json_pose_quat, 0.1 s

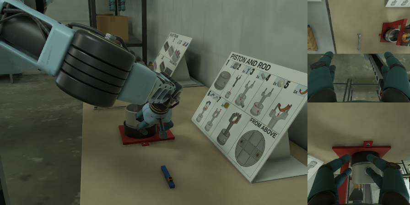R 441 -18 62, 0 67 -74, -100 0 0, 36, tips 19 -26 131, 19 26 131, -19 26 131, -19 -26 131. L 377 346 422, 0 0 -100, 0 -100 0, 112, tips 19 66 131, 19 -66 131, -19 -66 131, -19 66 131. Base. Camera 271 -795 416, 21 92 -33, 98 -22 0
{"right": {"position": [0.441, -0.018, 0.062], "rotation": [0.252, -0.662, 0.659, 0.253], "gripper": 0.036, "thumb": [0.019, -0.026, 0.131], "index": [0.019, 0.026, 0.131], "middle": [-0.019, 0.026, 0.131], "ring": [-0.019, -0.026, 0.131]}, "left": {"position": [0.377, 0.346, 0.422], "rotation": [0.000, 1.000, 0.001, -0.001], "gripper": 0.112, "thumb": [0.019, 0.066, 0.131], "index": [0.019, -0.066, 0.131], "middle": [-0.019, -0.066, 0.131], "ring": [-0.019, 0.066, 0.131]}, "base": [0.000, 0.000, 0.000]}

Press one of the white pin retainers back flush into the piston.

{"right": {"position": [0.441, -0.034, 0.067], "rotation": [0.251, -0.661, 0.661, 0.252], "gripper": 0.000, "thumb": [0.019, -0.004, 0.123], "index": [0.019, -0.006, 0.116], "middle": [-0.019, -0.006, 0.117], "ring": [-0.019, 0.006, 0.116]}}
